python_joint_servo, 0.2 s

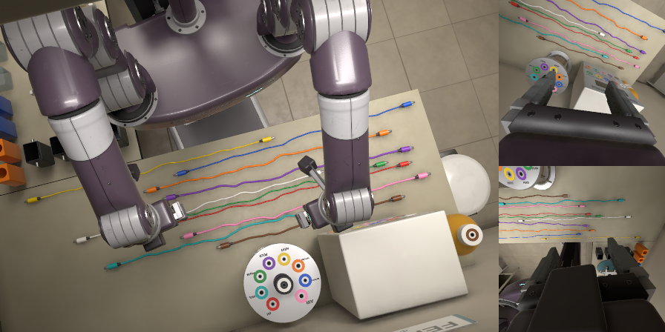R joints 7 -5 14 117 0 54 -7, 349 -230 462, 0 0 -100, 0 -100 0, 94. L joints -14 24 1 101 0 54 14, 457 84 426, 0 0 -100, 0 100 0, 94. Torso joints 863. Base. Camera 438 -77 1343, -13 6 -99, 41 91 0
right.servo_j([0.129, -0.085, 0.239, 2.037, 0.001, 0.951, -0.129])
right.gripper.move(0.094)
left.servo_j([-0.252, 0.422, 0.016, 1.754, 0.000, 0.948, 0.253])
left.gripper.move(0.094)
torso.move(0.863)
base.move(0.000, 0.000, 0.000)

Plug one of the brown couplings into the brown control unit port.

pass
